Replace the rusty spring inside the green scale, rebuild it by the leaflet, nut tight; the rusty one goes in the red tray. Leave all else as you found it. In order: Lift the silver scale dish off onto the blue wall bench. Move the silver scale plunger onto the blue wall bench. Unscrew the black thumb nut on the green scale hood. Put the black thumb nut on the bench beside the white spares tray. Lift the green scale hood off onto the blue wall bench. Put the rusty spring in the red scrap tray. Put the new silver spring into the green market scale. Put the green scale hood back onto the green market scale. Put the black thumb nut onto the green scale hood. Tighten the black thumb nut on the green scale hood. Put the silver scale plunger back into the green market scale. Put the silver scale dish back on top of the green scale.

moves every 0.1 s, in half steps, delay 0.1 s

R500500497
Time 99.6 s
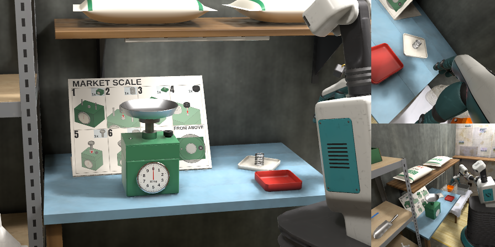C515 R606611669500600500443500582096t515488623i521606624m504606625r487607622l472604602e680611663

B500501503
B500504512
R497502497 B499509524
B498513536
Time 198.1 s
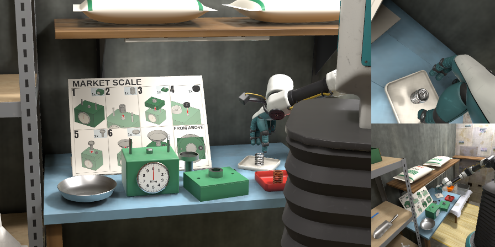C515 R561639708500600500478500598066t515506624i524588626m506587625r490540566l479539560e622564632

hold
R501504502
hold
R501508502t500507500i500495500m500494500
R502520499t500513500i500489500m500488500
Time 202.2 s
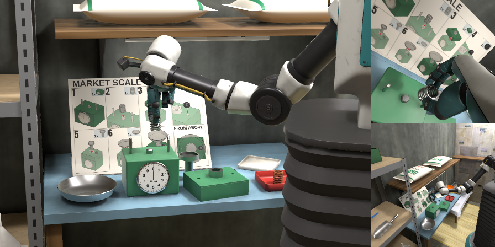C515 R480608657501600500487500599021t515527624i524563625m506563625r490542556l478542551e555579597

R492522491
hold
R504502502
hold
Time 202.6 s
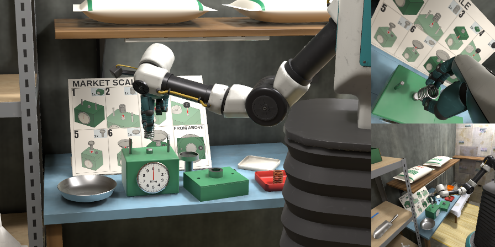C515 R478611655500600500487500599021t515527624i524563625m506563625r490542556l478542551e554579595

R503504503
R504518505
R505530506
R505536506
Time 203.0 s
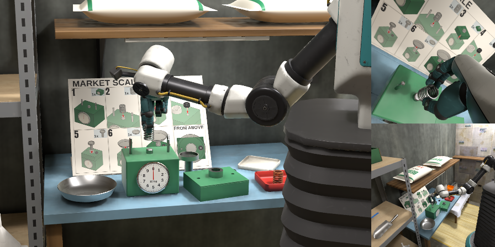C515 R478614656500600500487500599021t515527624i524563625m506563625r490542556l478542551e554579595

R504534505
R504528502
R506522500
R504520502
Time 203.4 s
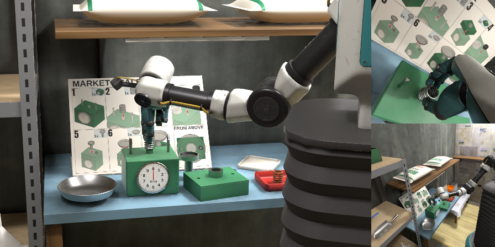C515 R478620656500600500487500599021t515527624i524563625m506563625r490542556l478542551e555580595

R504522502
R503514500t500519495
R503506500
hold
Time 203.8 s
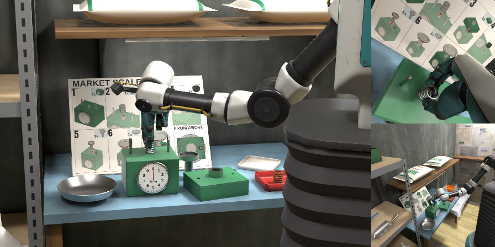C515 R478622656500600500487500599021t515527624i524563625m506563625r490542556l478542551e555580594

hold
R504504502t500510498i499495499m500495498
Rt500500499i500501500m500499500
Rt500498500i500502500m500502500
Rt500496500i500504500m500504500
Rt500491500i500512500m500512500r500499502l500499501
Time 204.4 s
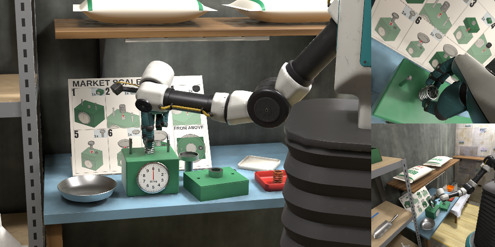C515 R478622656500600500487500599025t515525624i524564625m506565625r490542556l478542551e555580594

R504498502t500479500i500524500m500524500r500497503l500498505
R504480502t500479500i500525500m500525500r500498506l500499504
R507464502m500516499r500499504l501498504
R515466502r500500503l501499504
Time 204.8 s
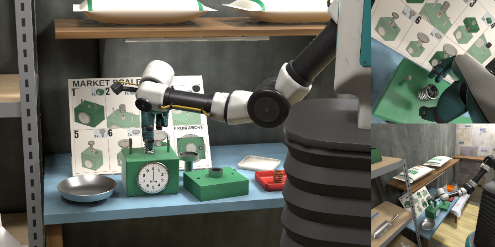C515 R478619656500600500487500599070t515505624i524589626m506589626r490540560l478540555e555580595

R531480502500498500500i500501500m500501500r500500502l501499504
R561498503500494500500r500500502
R590510503500492500500r500500502
R609518503498492501500r500500502
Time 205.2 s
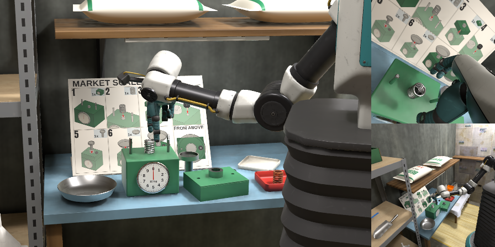C515 R487616656500600501484499599076t515501624i524592626m506592625r490540564l479539559e567586597

R613522502498490501500r500500502
R612528501499490498500
R605534499499490498500
R593548491500488500500
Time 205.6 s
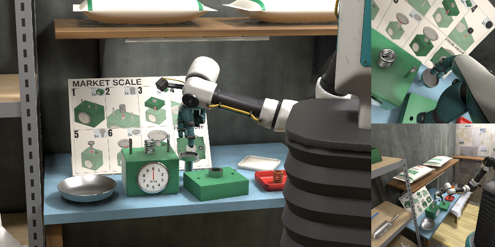C515 R510620656500600500478500597076t515501624i524592626m506592625r490540566l479539559e593590603

R579560484500488500500
R553560485498492501500
R527548495498496501500
R510530499
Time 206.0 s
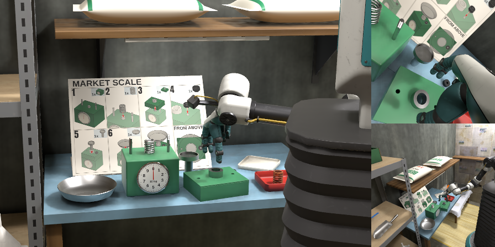C515 R524631653499600500471500596076t515501624i524592626m506592625r490540566l479539559e609590602

hold
hold
hold
hold
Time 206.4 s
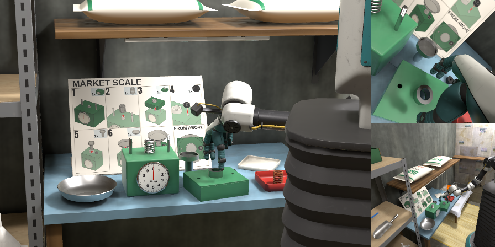C515 R524634653500600500470500596076t515501624i524592626m506592625r490540566l479539559e609590601

hold
R504500502
R505500503
hold
R503502503
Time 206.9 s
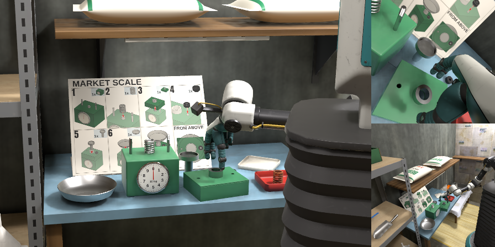C515 R524633653500600500470500596076t515501624i524592626m506592625r490540566l479539559e610590602

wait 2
R504518502500498500500t500513500i500490500m500488500
R503534503
R501540502500498500500t500512500i500490500m500488500
R501534502t500511500i500489500m500488500
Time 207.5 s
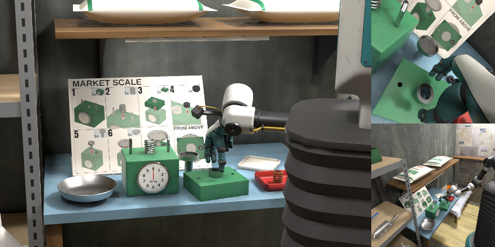C515 R524638653500600500470500595056t515512624i524583626m506582626r490540566l479539559e609591600

R503524500t500510500i500489500m500488500
R504512502500500500500t500509500i500487500m500487500
R503506503t500509500i500493500m500494500
Rt500497500i500493499m500500499
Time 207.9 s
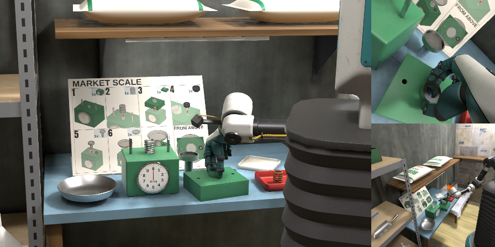C515 R524641653500600500469500595034t515521625i524570626m507570626r490540566l479539559e608592599

Rt500506499i499496499m500495498
Rt502520494i499490497m499489495r500501498l500501498
Rt503532490i498487496m499484495r500500497l501500497
Rt502525493i499489497m499488496l501500497
R504498502t502525493i498488497m500487496r500500497l501500498
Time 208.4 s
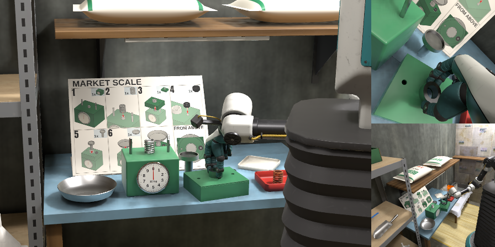C515 R524642653500600500469500595030t515523624i524567625m506568625r490540563l479539557e608592599

R504484502r500500497l500500498
R503462500l500500498
R502436496500504500500t502529491i498487496m500485494r500500497l500500498
R502416490500508500500t502532489i498485495m499484493l500501498
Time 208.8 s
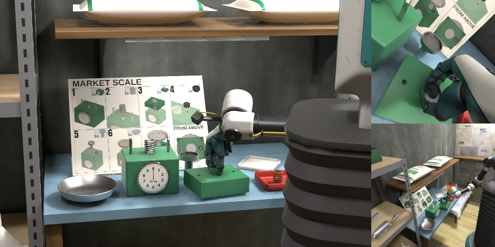C515 R524636653500600500469500595030t515522624i524567625m506568625r491540560l479539554e609591601

R499404493500510500500t503535487i498483495m499482493r500501497l500501498
R496398498500510500500i498484495
R487398506500510500500l500501499
R479400513500510500500r499501499l500501499
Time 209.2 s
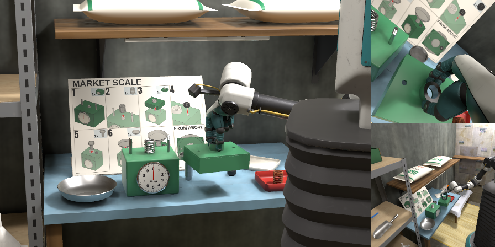C515 R523616651500600500476500597029t515523624i524567625m506568626r491541557l479540552e605588607

R462408517500508500500
R444422517499508498500
R424444516499508498500r500501499l500501499
R410466512500506500500
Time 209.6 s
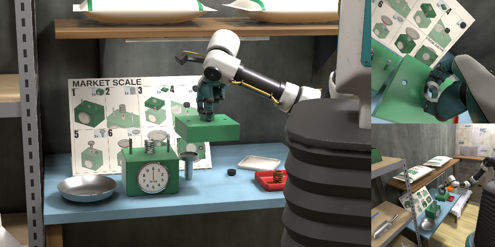C515 R513598654500600500483500598029t515523624i525567625m506568626r490541557l478541551e584586608

R404488509501504502500
R400502507501504502500
R405512506
R410518504501502502500
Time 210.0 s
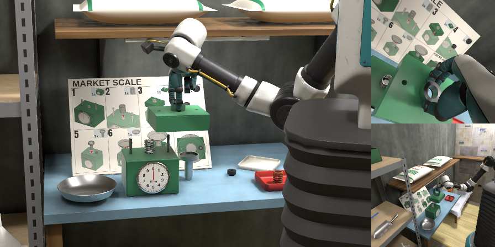C515 R492596655501600500486500599029t515523624i525567625m506568626r490542556l478542551e561581600

R432520504
R456518501
R480512501
hold
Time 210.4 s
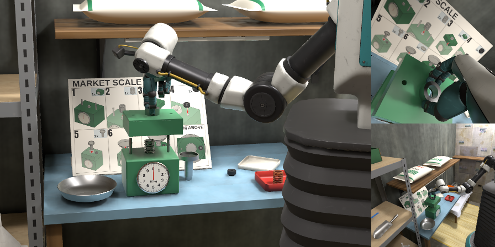C515 R479599655501600500486500599029t515523624i525567625m506568626r490542556l478542551e552577597

hold
hold
hold
R504522502498504501500
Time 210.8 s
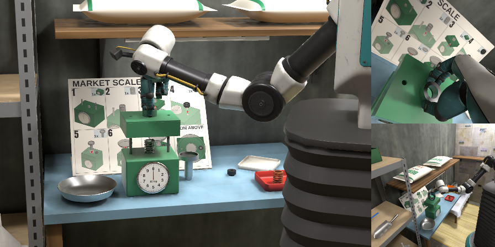C515 R478600656500600500486500599029t515523624i525567625m506568626r490542556l478542551e552577597

R505542503498508501500
R504556502
R503554503500502500500
R504546502
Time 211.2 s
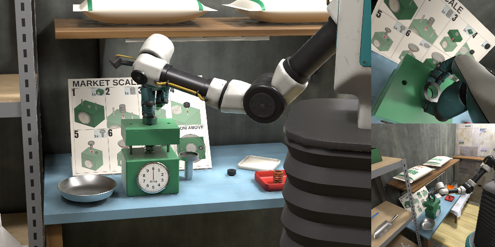C515 R478608656500600500490500599029t515523624i525567625m506568626r490542556l478542551e553578596

R504532502
R504522502
R504518502
R504510502
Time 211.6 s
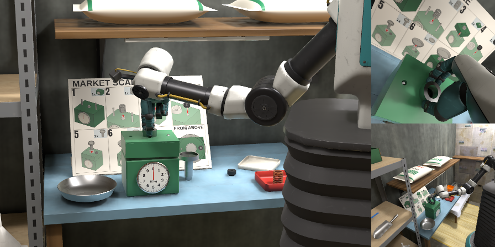C515 R478615656500600500490500600029t515523624i525567625m506568626r490542556l478542551e554579595

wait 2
Rt501518496i498491498m500490497
Rt500501500i500500501m500499500
Rt500498500i500502500m500502500
Rt500496500i500504500m500504500
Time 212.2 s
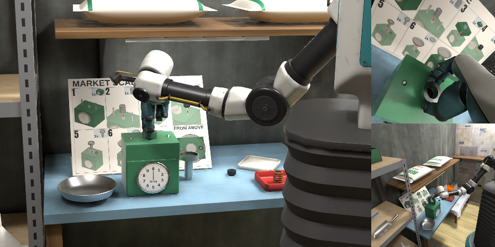C515 R478615656500600500490500600033t515521625i525568626m506570626r490542556l478542551e554579595

Rt500491499i500511499m500510499r500499502l500499501
R504498502t500484499i499519499m500517499r500498506l501497503
R504482502t500489500i499514500m500513500r500500505l500499504
R505466503t500495500i499507500m500506500r500499503l500499503
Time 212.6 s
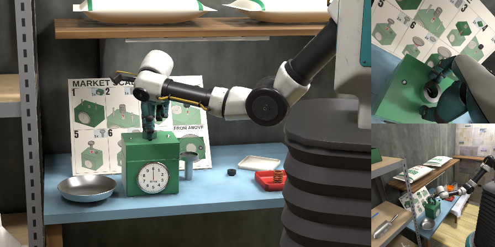C515 R479614656500600500490500600062t515508624i524585625m506585625r490541561l478540553e554579595

R519468507500498500500r500500502l500499506
R540480513500496500500i500499500r500500502
R572498522500492500500r500500502
R599508531500490500500r500500502
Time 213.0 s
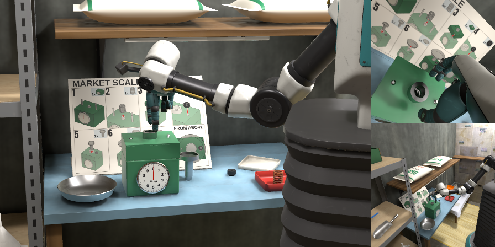C515 R486609658500600500487500599063t515508624i524586626m506585625r490541563l478539559e561582599

R611516536498488501500r500500502
R612518537498488501500r500500502
R609524540499488498500r500500502l501500500
R605532541499488498500
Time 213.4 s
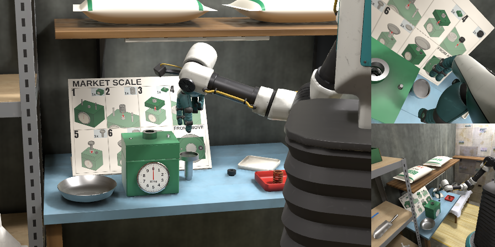C515 R509612666500600500478500598063t515508624i524585626m506585625r490540565l478539559e588585611

R597544548500488500500
R590554552500490500500
R577570555500490500500
R566582554498490501500
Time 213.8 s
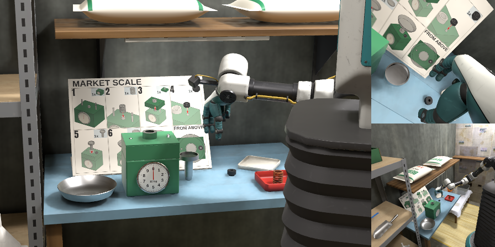C515 R527623676501600500470500595063t515508624i524585626m506585625r490540566l479539559e611577622

R553590549498490501500
R548590543500490500500
R536576529500490500500
R524556519
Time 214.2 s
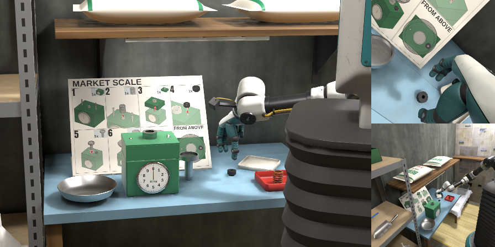C515 R537641684500600499463501593063t515508624i524585626m506585625r490540566l479539559e615577621

R514532509501496502500
hold
hold
hold
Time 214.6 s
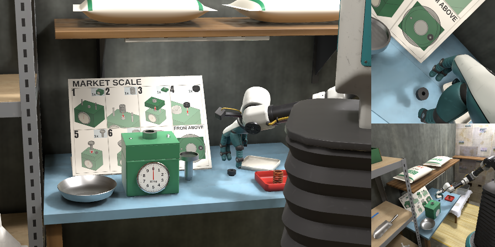C515 R538644686500600500462500592063t515508624i524585626m506585625r490540566l479539559e615578620

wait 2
R501504502
R498504501
hold
R501502502
hold
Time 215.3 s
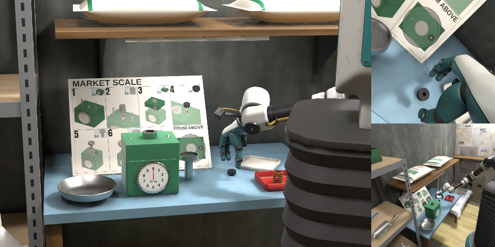C515 R538644685500600500462500592063t515508624i524585626m506585625r490540566l479539559e614578620

hold
R503520503t500513501i500489500m500488500
R503536503
R503540503t500512500i500488500m500488500
R501534502t500510500i500487500m500488500
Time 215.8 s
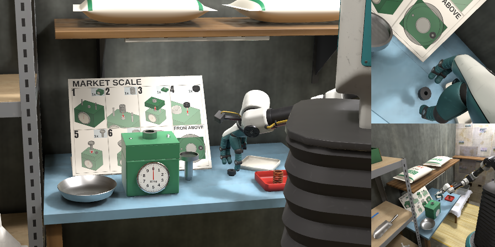C515 R538649686500600500462500592042t515519625i524576626m506575625r490540566l479539559e611580618

R501522502t500510500i500487500m500488500
R503514500t500510500i500488500m500489500
Rt500504500
Rt500505498i499497498m500498498
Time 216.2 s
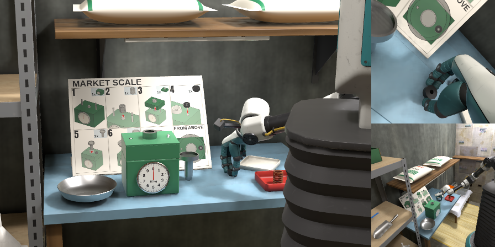C515 R538652686500600500462500592021t515527625i524563626m506563626r490540566l479539559e610581617

Rt501515495i499494497m500494496r500500498l500501498
Rt503525491i498490496m500490495r500500497l501500497
Rt503526491i498488496m500489495
Ri498487496m499488495r500500497l501500497
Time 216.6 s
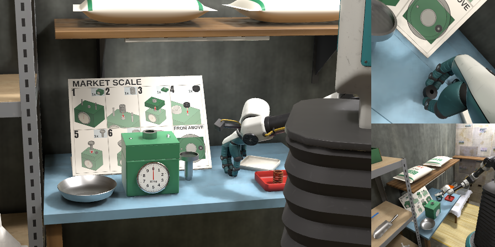C515 R538652686500600500462500592019t515529624i524562625m506563625r490540564l479539557e610582617

R501500502t502524492m499487495r500500497
R500486500l500500498
R499466498500496500500m500488495r500500497l500500498
R489444491500488500500
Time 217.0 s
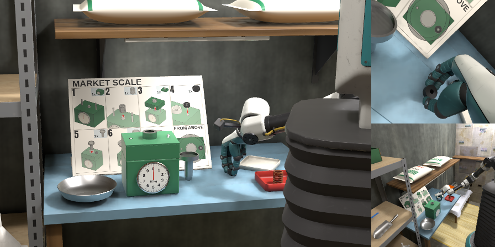C515 R538650686500600500462500592018t515529624i524562625m506562625r490540561l479539555e612580618

R476430481500480500500r500501497l500501498
R464420471500476500500
R457418463497474500500
R445424458497472500500r499501498l500501499
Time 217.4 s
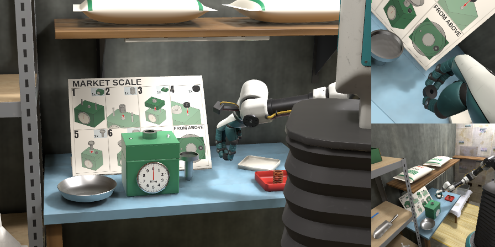C515 R531634680500600501449499586018t515529624i524562625m506562625r491541558l479540552e617573624

R435434456499472498500
R425440457500470500500
R423444461498468501500
R420448461498466501500r500502499l500501499
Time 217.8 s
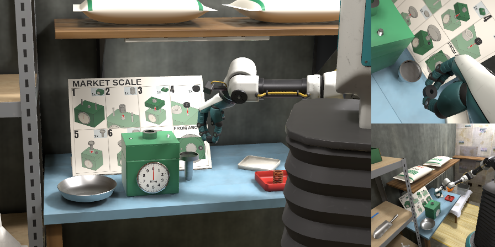C515 R517620671500600500432500573018t515529624i524562625m506562625r490542556l478541551e609575624

R418448460498464501500
R419452462498466501500
R423456464500468500500
R440468470500474500500
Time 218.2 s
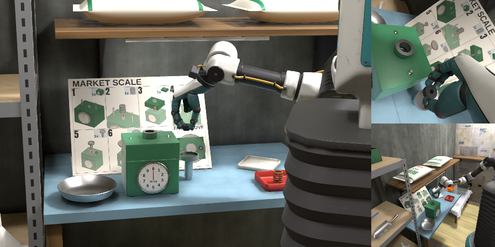C515 R499609662500600500416500554018t515529624i524562625m506562625r490543555l478542551e592579621

R460482482498480501500
R482494492
hold
hold
